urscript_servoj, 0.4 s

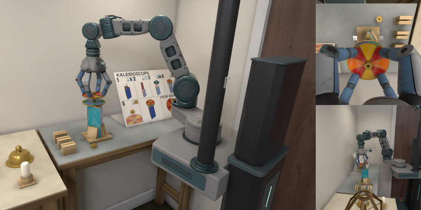R joints 22 -62 20 83 -1 76 4, 530 200 218, 0 0 -100, 81 59 0, 72, tips 0 -46 157, 45 0 157, 0 45 157, -46 0 157. Torso joints 547. Base. Camera -386 740 518, 65 -69 -32, -71 -70 7
servoj([0.3919, -1.0796, 0.3538, 1.4560, -0.0178, 1.3315, 0.0729])
rq_move(140)
set_thumb([0.000, -0.046, 0.157])
set_index([0.045, 0.000, 0.157])
set_middle([0.000, 0.045, 0.157])
set_ring([-0.046, 0.000, 0.157])
set_torso([0.547])
set_base([0.000, 0.000, 0.0000])

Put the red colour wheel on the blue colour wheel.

servoj([0.3967, -1.0875, 0.3561, 1.4746, -0.0166, 1.3101, 0.0751])
rq_move(163)
set_thumb([0.000, -0.032, 0.153])
set_index([0.024, 0.000, 0.151])
set_middle([0.000, 0.023, 0.151])
set_ring([-0.024, 0.000, 0.151])
set_base([0.000, 0.000, 0.0001])
